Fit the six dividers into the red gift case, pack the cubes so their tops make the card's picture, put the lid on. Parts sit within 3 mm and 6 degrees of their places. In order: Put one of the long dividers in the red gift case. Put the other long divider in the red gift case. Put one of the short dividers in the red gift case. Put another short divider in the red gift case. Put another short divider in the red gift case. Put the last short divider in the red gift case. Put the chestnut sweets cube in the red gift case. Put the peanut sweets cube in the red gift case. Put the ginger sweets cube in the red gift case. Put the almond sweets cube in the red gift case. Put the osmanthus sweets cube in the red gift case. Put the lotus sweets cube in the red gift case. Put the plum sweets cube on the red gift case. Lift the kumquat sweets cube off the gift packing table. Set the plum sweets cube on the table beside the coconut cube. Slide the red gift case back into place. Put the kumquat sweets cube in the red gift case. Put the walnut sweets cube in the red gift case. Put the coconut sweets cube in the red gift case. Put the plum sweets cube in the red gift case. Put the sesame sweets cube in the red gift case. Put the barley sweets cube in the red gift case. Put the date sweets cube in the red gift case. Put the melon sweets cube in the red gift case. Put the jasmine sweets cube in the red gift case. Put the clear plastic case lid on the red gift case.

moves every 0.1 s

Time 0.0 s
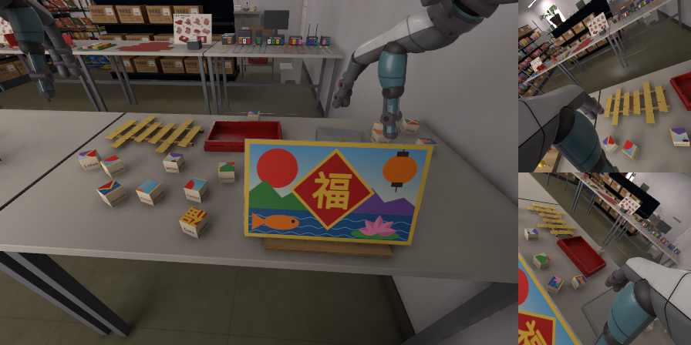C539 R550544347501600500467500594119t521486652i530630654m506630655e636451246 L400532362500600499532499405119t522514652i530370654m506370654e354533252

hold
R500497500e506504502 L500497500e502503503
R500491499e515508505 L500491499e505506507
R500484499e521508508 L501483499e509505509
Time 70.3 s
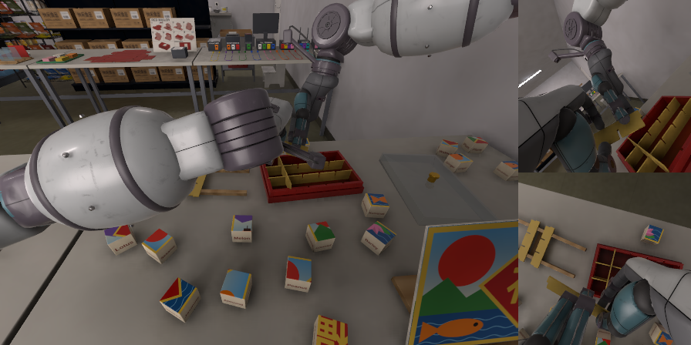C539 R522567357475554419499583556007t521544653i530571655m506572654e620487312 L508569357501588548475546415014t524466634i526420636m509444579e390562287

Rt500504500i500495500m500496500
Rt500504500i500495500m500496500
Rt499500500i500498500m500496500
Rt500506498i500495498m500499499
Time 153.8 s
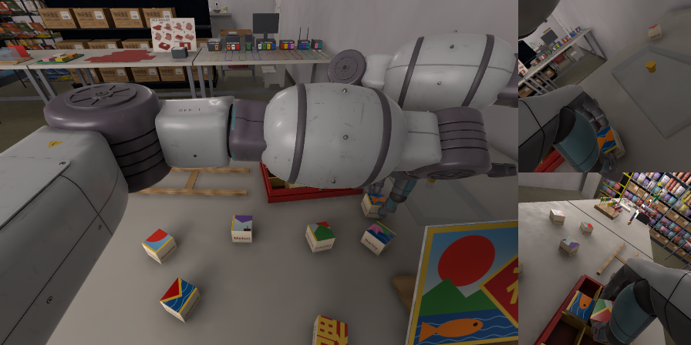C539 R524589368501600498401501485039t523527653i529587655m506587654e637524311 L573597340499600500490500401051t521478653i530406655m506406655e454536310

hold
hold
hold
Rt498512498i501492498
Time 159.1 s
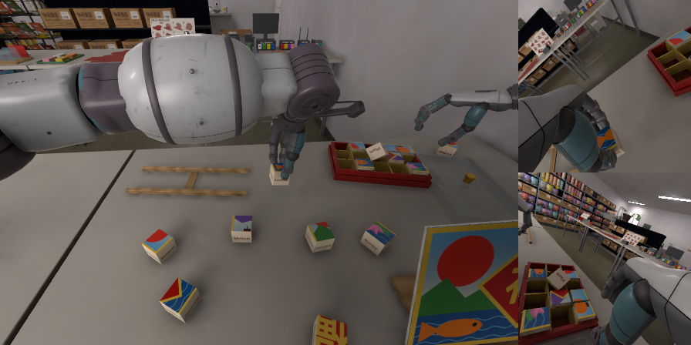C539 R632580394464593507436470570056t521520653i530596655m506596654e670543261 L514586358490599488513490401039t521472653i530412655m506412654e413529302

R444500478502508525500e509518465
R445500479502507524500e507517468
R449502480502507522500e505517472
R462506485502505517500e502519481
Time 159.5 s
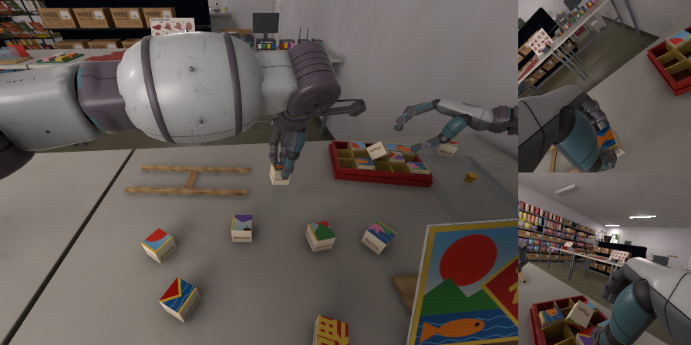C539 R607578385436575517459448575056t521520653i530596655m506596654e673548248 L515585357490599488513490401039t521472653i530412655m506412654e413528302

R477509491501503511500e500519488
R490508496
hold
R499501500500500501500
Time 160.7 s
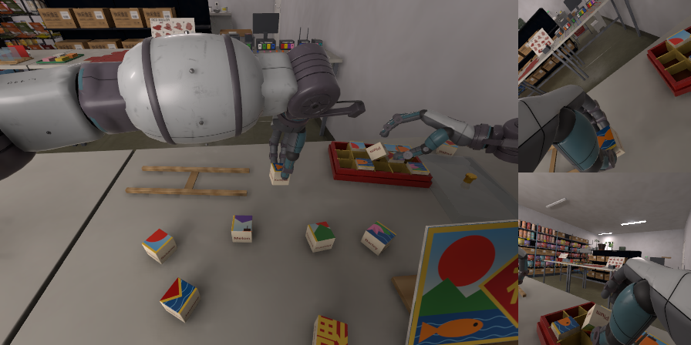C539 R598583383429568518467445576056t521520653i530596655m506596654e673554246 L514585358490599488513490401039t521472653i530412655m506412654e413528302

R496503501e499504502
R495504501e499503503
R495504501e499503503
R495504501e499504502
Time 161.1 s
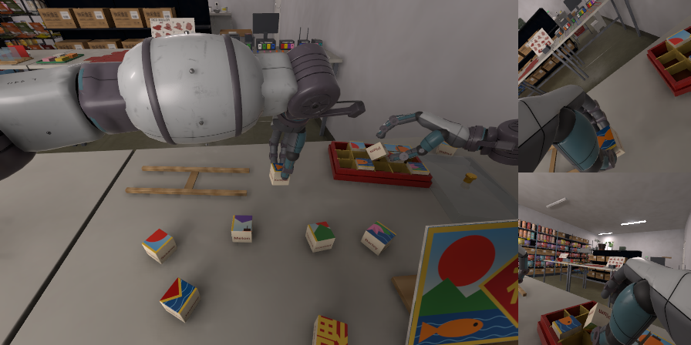C539 R596584384429568518466445576056t521520653i530596655m506596654e672556247 L514585358490599488513490401039t521472653i530412655m506412654e413528302

R496504501e499504502
R496504501e499504502
R496504501e499503502
R496503502e498506504
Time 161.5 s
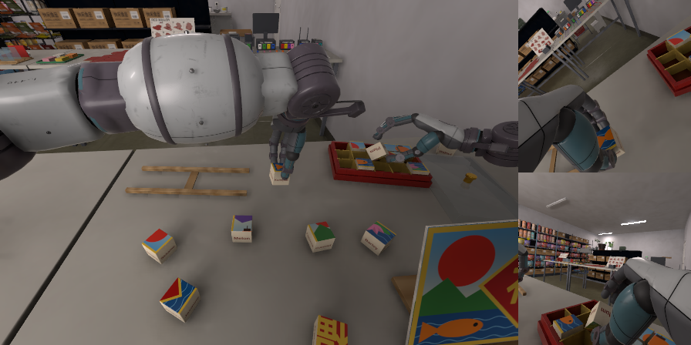C539 R595585384429568518467444576056t521520653i530596655m506596654e672557248 L514585358490599488513490401039t521472653i530412655m506412654e413528302

R496504501e498506504
R496504501e499505501
Re499503502
hold
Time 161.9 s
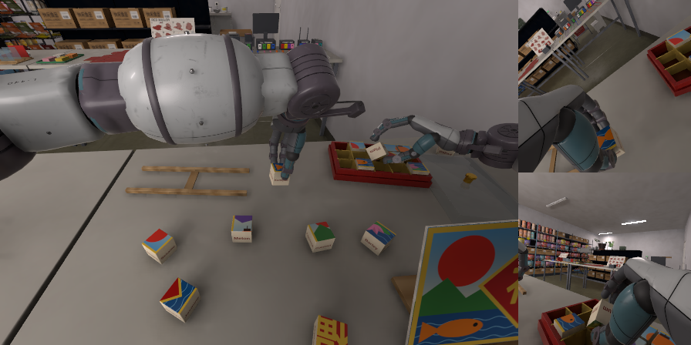C539 R593587385429568518467445576056t521520653i530596655m506596654e671559249 L514586358490599488513490401039t521472653i530412655m506412654e413528302

hold
hold
R500501500t500503500i500498500m500498500 L491499496
R499501500t500506500i500495500m500495500e499504501 L480498491501500499500
Rm500495500e499505501 L465496484502500498500
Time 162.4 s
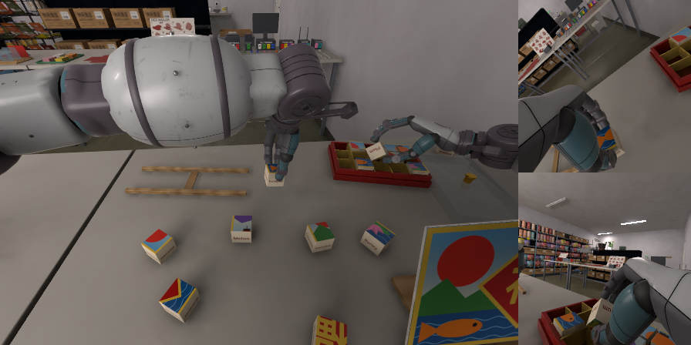C539 R593587385429568518467444576049t521524654i530593655m506593654e671560249 L509585355491599489513491401039t521472653i530412655m506412654e409528300

R498499500500499500500t500505500i500495500m500495500 L456494479502500498500e451499476
Rt500505500i500495500m500495500 L450494477502500498500e447500471
Ri500495500m500495500 L449493477502500498500e447499467
Rt500505500i500495500m500495500 L448495476502499498500e447500463
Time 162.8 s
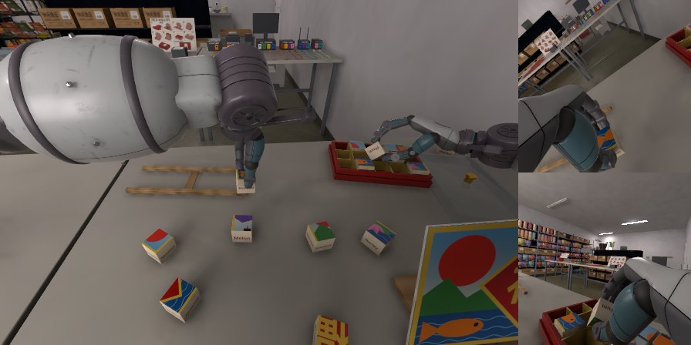C539 R593587385429568518466444576040t522527654i530587655m506588655e671560249 L490582346494600493513494401039t521472653i530412655m506412654e389528289

Rt500501499i500499500m500499500 L448493476502499498500e449501460
Rt500506498i500498499 L449494476502500498500e449502456
R500499500t500510498i500495499m500498499 L449495476502500498500e451504453
R501493500t500511498i500494499m500497499e500504498 L450494477502500498500e456502451
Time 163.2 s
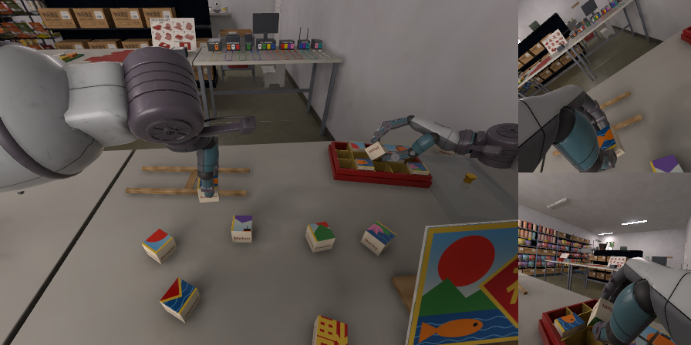C539 R593587385429568518466444576038t521529653i530587655m506588655e671560249 L469580337497600497513498401039t521472653i530412655m506412654e368529271

R501486500e499507498 L453495479502500498500e460504451
R501480500i500493499m500496499e499507498 L463495483e470502460
R501478500 L474497488500500499500e480501471
R501478500 L487498494e490500485
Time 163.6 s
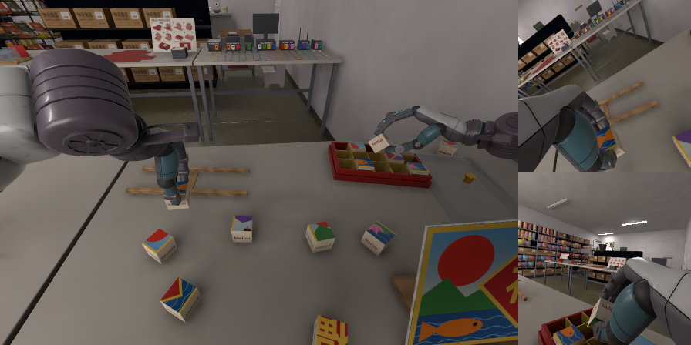C539 R593579385429568518466445576038t521529653i530587655m506587655e671562249 L455579331500600499513499401039t521472653i530412655m506412654e355531255

R501478501 L496500498500500500500
R500481500
R500485500 L501500501
R500491500
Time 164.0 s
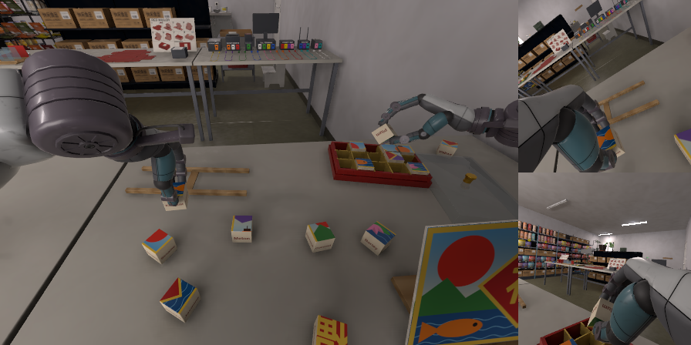C539 R593572385429568518466445576038t521529653i530587655m506587655e671561249 L455579331499600499513499401039t521472653i530412655m506412654e354531253

R500496500
hold
Rt502511498
hold
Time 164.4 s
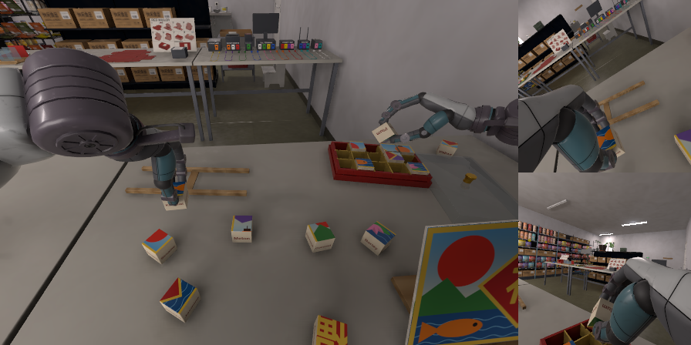C539 R593572385429568518466445576038t522529653i530587655m506587655e671560249 L455579331499600499513499401039t521472653i530412655m506412654e354531254

R497494498500500499500
R491485496499498497500
R480473491498495493500
R469465485497493489500
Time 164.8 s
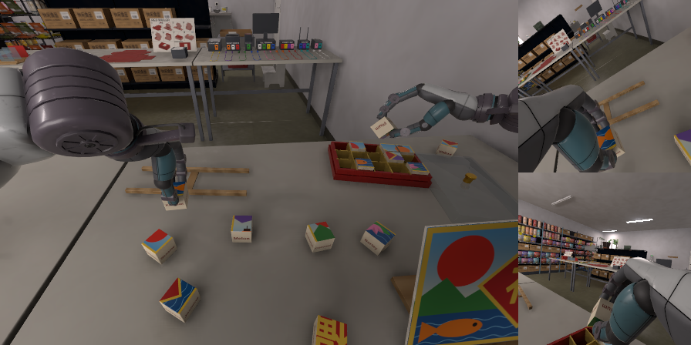C539 R588565382433573513459449575038t522529653i530587655m506587655e671557250 L455579331499600499513499401039t521472653i530412655m506412654e354531254

R457465478498492486500
R449473473498491485500
R444484470498491486500
R442492470498491486500
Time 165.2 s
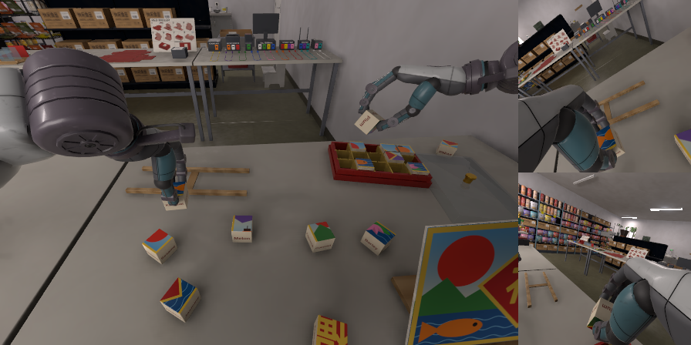C539 R569556371448586504442461571038t522529653i530587655m506587655e671549257 L455579331499600499513499401039t521472653i530412655m506412654e354531254

R441498469499491486500
R441500469499491486500
R444509470499490486500
R448522473499490486500
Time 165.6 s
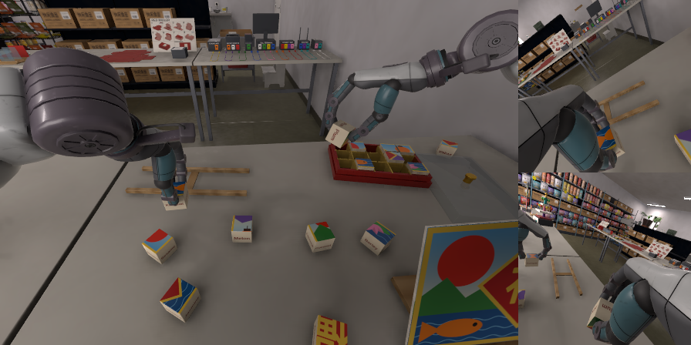C539 R546559359467594498426476563038t522529653i530587655m506587655e667539269 L455579331499600499513499401039t521472653i530412655m506412654e354531254

R458537478500491486500
R469545484500492488500e488484526
R480545490500494491500e491493521
R488540494500496494500
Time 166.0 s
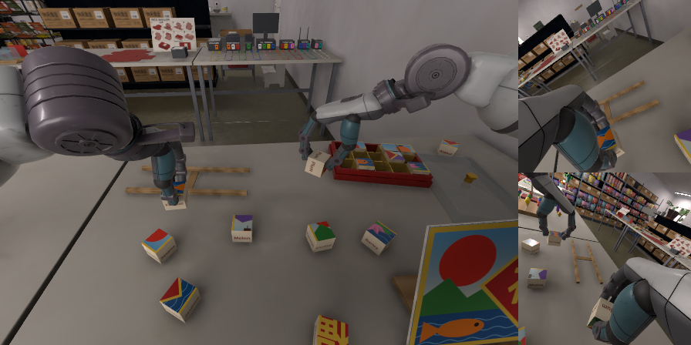C539 R536574353482598495418488556038t522529653i530587655m506587655e662531279 L455578330499600499513499401039t521472653i530412655m506412654e354531254

R493531496501497497500
R497524497501498498500
R498520498
R499517500
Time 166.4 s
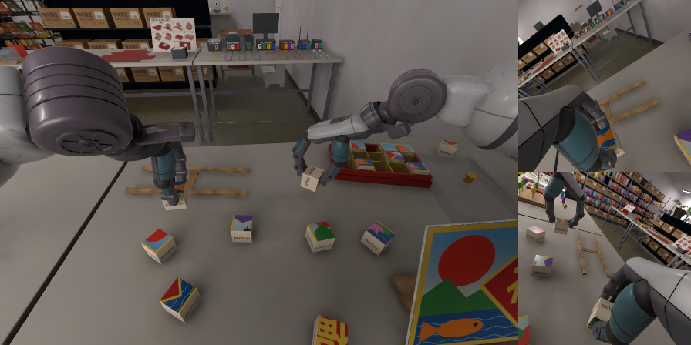C539 R534586352486599495416490554038t522529653i530587655m506587655e661531282 L455578331499600499513499401039t521472653i530412655m506412654e354531254

R499515500
R500514500
R500513500
R500513500t500510498i500493498
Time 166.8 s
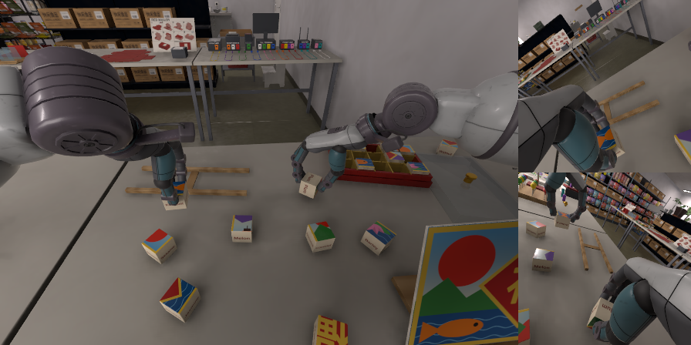C539 R534591352486599495416490554038t522529653i530587655m506587655e660532283 L455579331499600499513499401039t521472653i530412655m506412654e354531254

R500512500
R500511500
R500508500
hold
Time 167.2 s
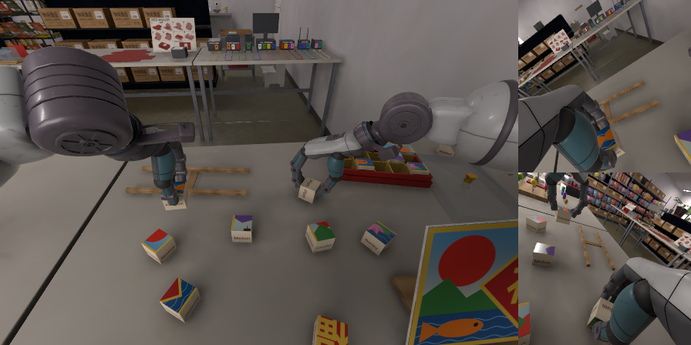C539 R534595352486599495416490554038t522529653i530586654m506587655e660532283 L455579331499600499513499401039t521472653i530412655m506412654e354531254

hold
hold
Rt500505499i500497499m500498499
R500499500t501500500i500499500m500499500
Rt500499500i500501500m500501500
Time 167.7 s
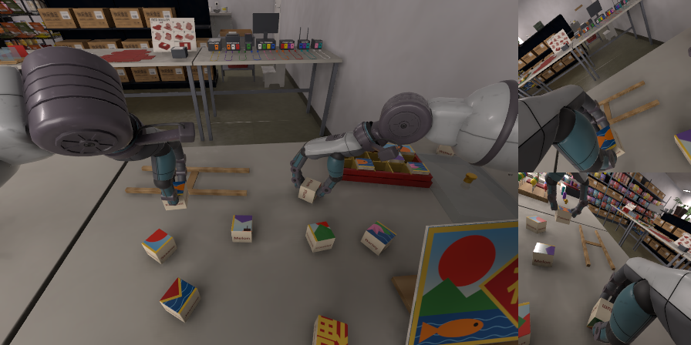C539 R534595352486599496416490554040t522527653i530587654m506587655e660532283 L455579331499600499513499401039t521472653i530412655m506412654e354531254

hold
Rt499500500i500501500m500502500
Rt500499500i500501500m500502500
Rt500495500i500505500m500505500
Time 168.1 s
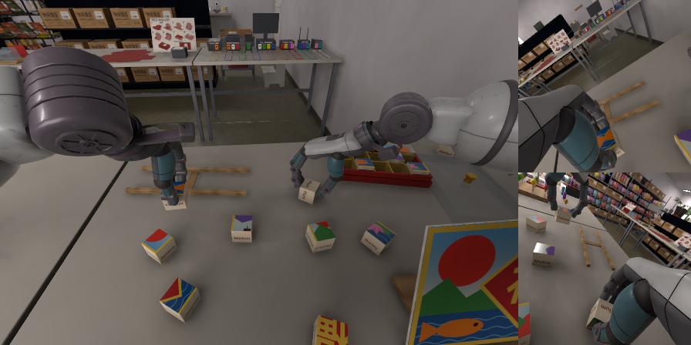C539 R534595352486599496416490554043t521526653i530589654m506590655e660532283 L455579331499600499513499401039t521472653i530412655m506412654e354531254

R500498500t500492500i500509500m500508500
R500490500 Lt500490498i499507498m501503499
R500480500501499500500
R502474498506492501500
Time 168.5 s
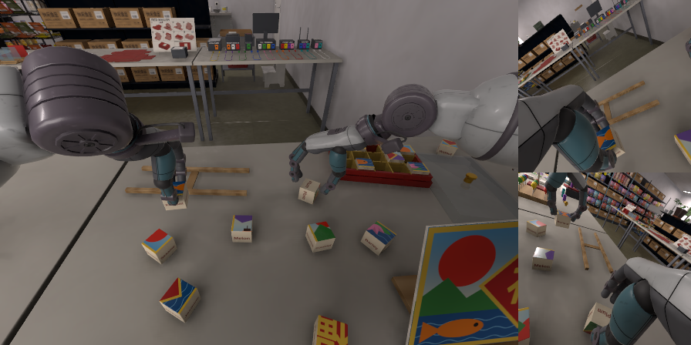C539 R534590352486599497415490552058t521519653i530597654m506597655e660532282 L455579331499600499513499401039t521472653i530413654m506412654e354531254

R503474496512484501500
R505484495515477502500
R506494495517474502500
R506501496518474502500
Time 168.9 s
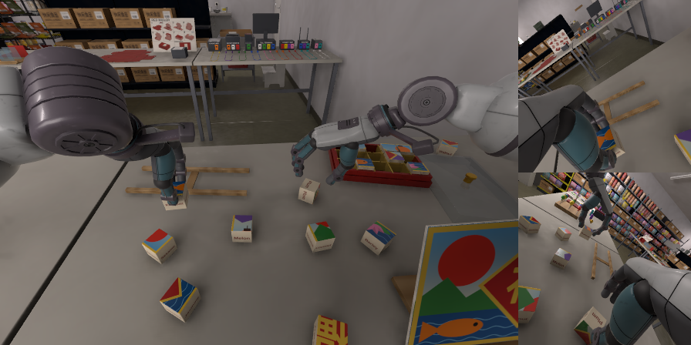C539 R535584350482597513404479519058t521519653i530597654m506597655e663534278 L455579331499600499513499401039t521472653i530413654m506412654e354531254

R506501496518474502500
R506501496518474502500
R506501496518473502500
R507502496518473502500
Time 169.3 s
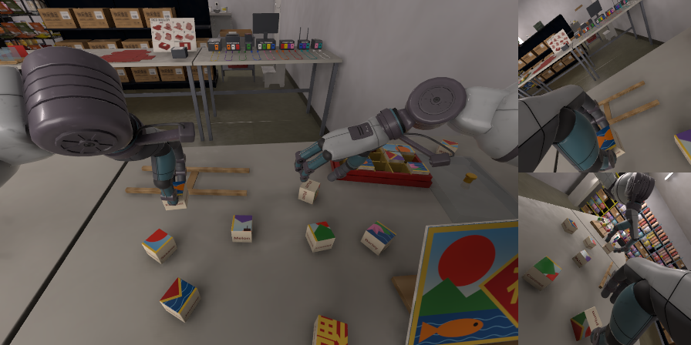C539 R537584349471591529405477478058t521519653i530597654m506597655e665537274 L455579331499600499513499401039t521472653i530413654m506412654e354531254

R507502497518473502500
R507502497518473502500
R507502497519474502500
R507502497519474502500
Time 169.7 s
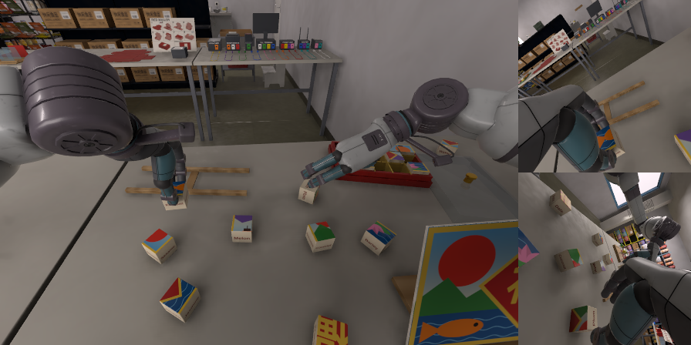C539 R539584348455580538422485440058t521519653i530597654m506597655e665538273 L455579331499600499513499401039t521472653i530413654m506412654e354531254

R507504498518474501500
R506510499516476501500
R505518499514479501500
R503523499509487500500
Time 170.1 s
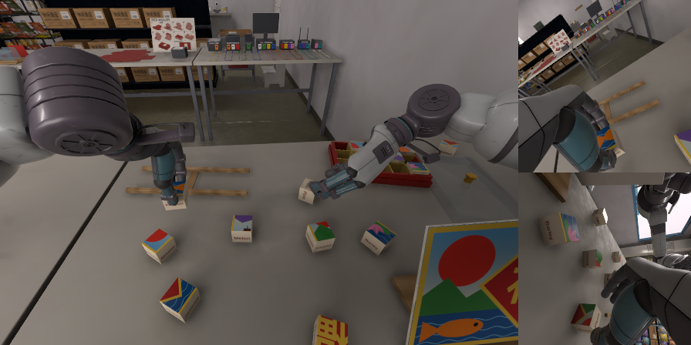C539 R541589347440571538445499416058t521519653i530597654m506597655e665537274 L455579331499600499513499401039t521472653i530413654m506412654e354531254

R501521500
R500513500
hold
hold
hold
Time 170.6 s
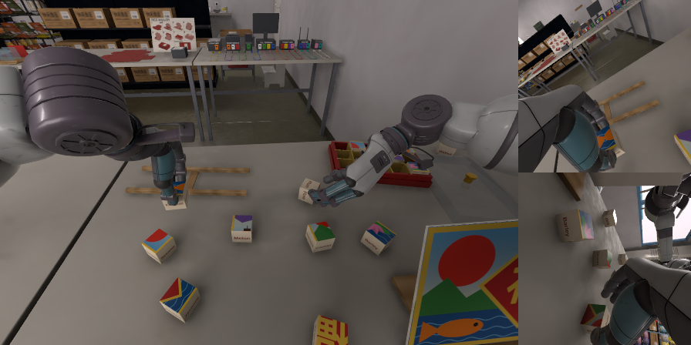C539 R541593347440570538446500416058t521519653i530597654m506597655e664537276 L455578331499600499513499401039t521472653i530413654m506412654e354531254

R496505502500498500500
R492509504500497501500
R490511506
R492510506500499500500e493498513
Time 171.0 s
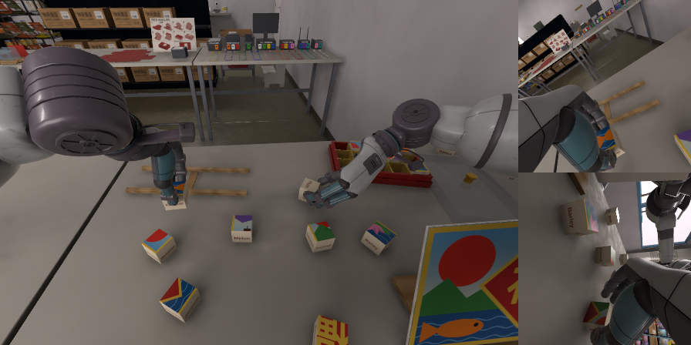C539 R538596349439570536449500414058t521519653i530597654m506597655e662535279 L455579330499600499513499401039t521472653i530413654m506412654e354531254

R493509504e494500511 Le500502500
R495507503
R496503502
hold
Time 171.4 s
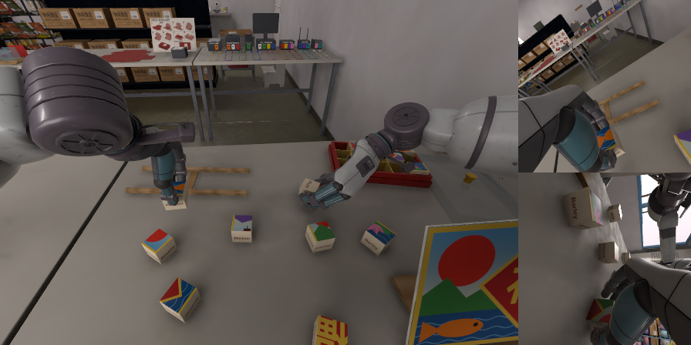C539 R536599350439570536449500414058t521519653i530597654m506597655e660535283 L455579331499600499513499401039t521472653i530413654m506412654e354531254

hold
hold
R500501500t500503500i500499500m500498500
Rt500506500i500495500m500495500 Lt502489498i500506499
Rt500506500m500495500
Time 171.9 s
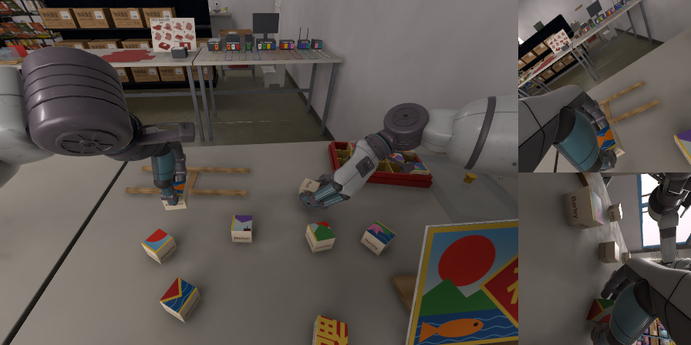C539 R536599350439570536449500414051t521523653i530594654m506594655e660535283 L455579331499600499513499401039t521472653i530413654m506412654e354531254

Rt500505500i500495500m500495500
Rt500504500i500496500m500495500
Ri500496500m500495500
Rt500504500i500496500m500495500
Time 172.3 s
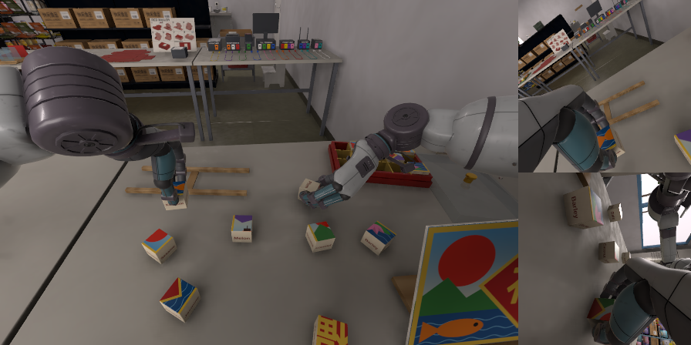C539 R536599350439570536449500414042t522526653i530589654m506589655e660535283 L455578331499600499513499401039t522472653i530412654m506412654e354531254

Rt500499500i500496500m500499500
Rt500501500i500501500m500499500
R500498501t500505499i500499500m500498499
R500488501t501510498i500497499m500497498
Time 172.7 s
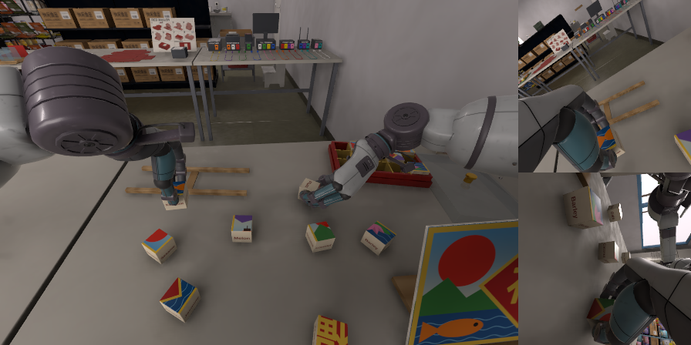C539 R536598350439570536449500414041t522527653i530589655m506588655e660535283 L455579331499600499513499401039t522472653i530412654m506412654e354531254

R500475500499500499500t501512498i500493499m500496499
R501463498493504496500t500510498m500495499
R501460496486508492500
R502470495479512489500
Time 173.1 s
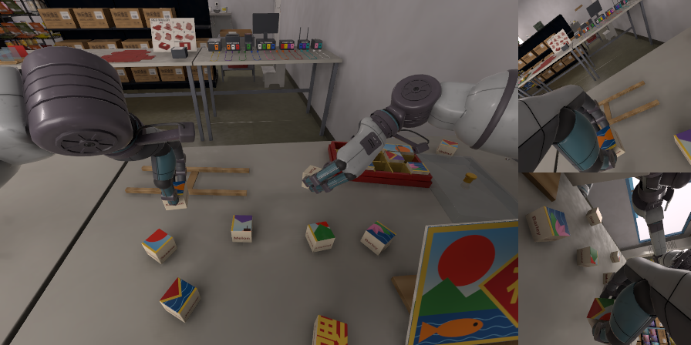C539 R537585349447579531443493418040t522528653i530588655m506587655e660532283 L455578331499600499513499401039t522472653i530412654m506412654e354531254

R502484495474515487500
R503495495472516485500
R503498495472516485500
R504499495472516485500
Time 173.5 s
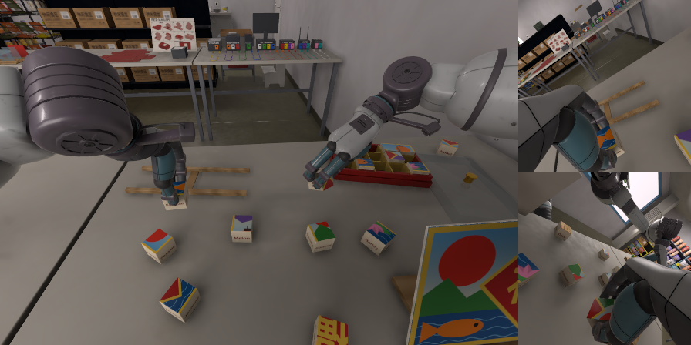C539 R539583346469595506424479439040t522528653i530588655m506587655e656527289 L455579331499600499513499401039t522472653i530412654m506412654e354531254

R504499495472517485500e489492515
R504500495472516485500
R504501495472516485500
R505502496473516485500
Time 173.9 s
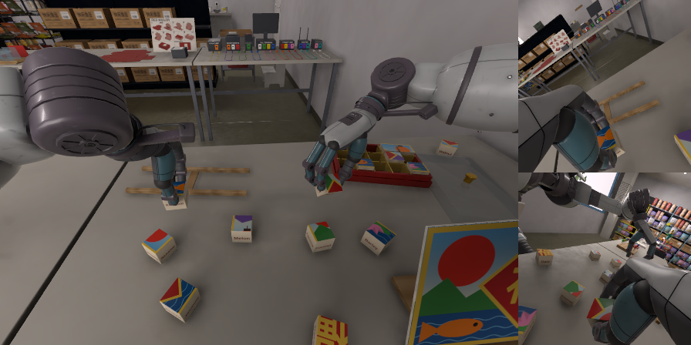C539 R542583342487595473408478467040t522528653i530588655m506587655e652523295 L455579331499600499513499401039t522472653i530412654m506412654e354531254

R505502496473516485500
R505503496473516485500
R506506496473516485500
R505514495476514486500
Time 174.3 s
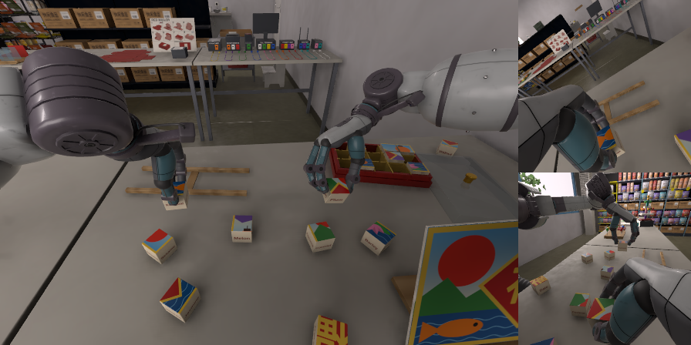C539 R544584339496580441401491494040t522528653i530587655m506587655e648521299 L455579331499600499513499401039t522472653i530412654m506412654e354531254

R505522496480512489500
R503525497488507493500
R501523499495503497500
R500520499
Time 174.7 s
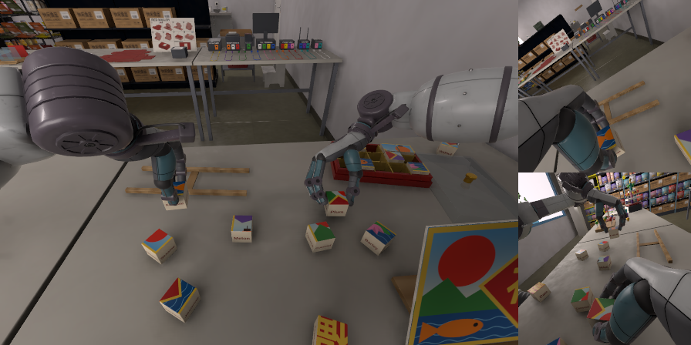C539 R545593338497570429400500504040t522528653i530587655m506587655e646522302 L455579331499600499513499401039t522472653i530412654m506412654e354531254

R500516500
R500509500
hold
R500500500
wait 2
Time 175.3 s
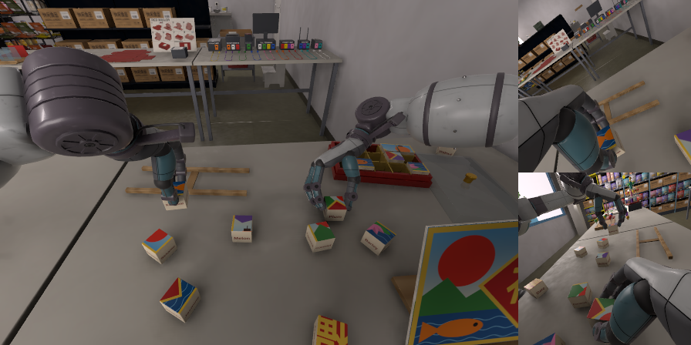C539 R545596338497571429400500504040t522528653i530587655m506587655e645523303 L455579331499600499513499401039t522472653i530412654m506412654e354531254

R501501500t500505499i500497499m500498499
R501503500t500501500i500499500m500499500
R501504500t500499500i500501500m500501500
R500503500i500501500m500501500
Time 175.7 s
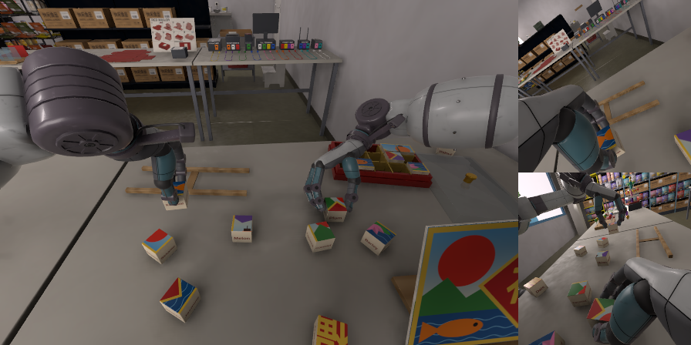C539 R546597338497571430400500503042t521526653i530588655m505588655e645523303 L455579331499600499513499401039t522472653i530412654m506412654e354531254

Rt500499500i500501500m500501500
Ri500502500m500502500
Rt500496500i500505500m500505500
R500499501t500496500m500505500
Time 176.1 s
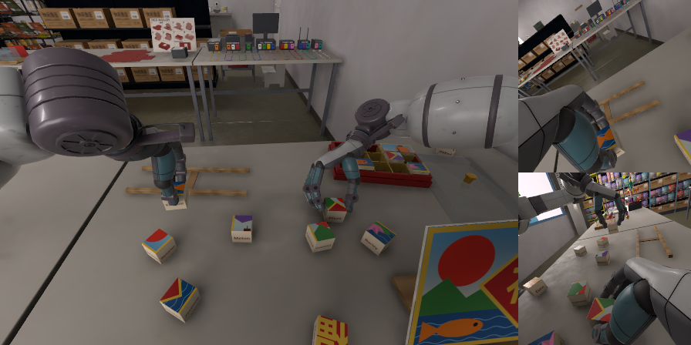C539 R546598338497571430400500504048t521523653i530592655m505592655e645523303 L455579331499600499513499401039t522472653i530412654m506412654e354531254

R500494507
R500486512t500499500
R500473512
R501463511501500500500
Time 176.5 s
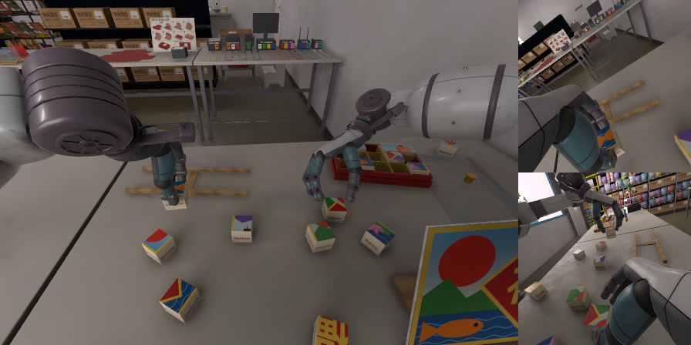C539 R546590342497571430400500504052t521521653i530594655m505594655e644521304 L455579331499600499513499401039t522472653i530412654m506412654e354531254

R505460518507501499500
R510466529513502499500
R514479541520502498500
R517491550525502498500
